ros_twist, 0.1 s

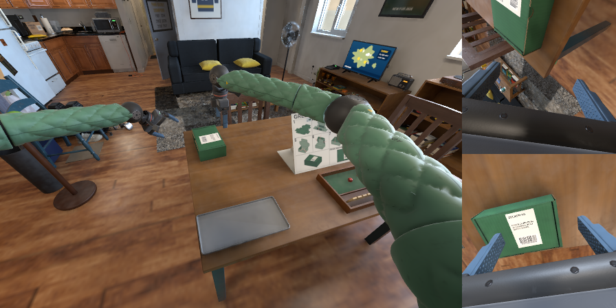R 917 50 212, 0 0 -100, -94 -33 0, 110. L 921 330 159, 55 -44 -71, -26 72 -64, 110. Base. Head 0 40. Camera 150 4 642, 76 0 -65, 0 -100 0

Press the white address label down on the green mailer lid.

finished: true
